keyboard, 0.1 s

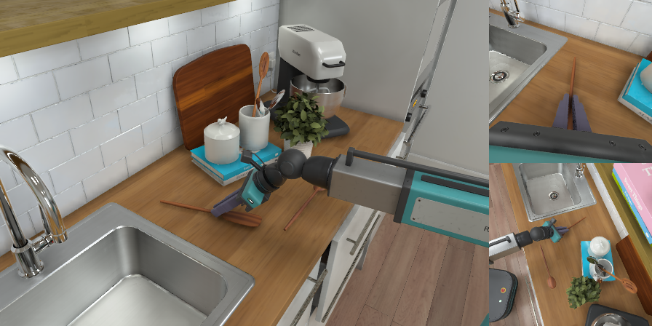R -56 674 796, -68 71 19, 27 0 96, 10. Camera 692, 1 55 84, 100 -3 0

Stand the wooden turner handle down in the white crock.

> a1 r10 w3 i2 q1 l1 x9
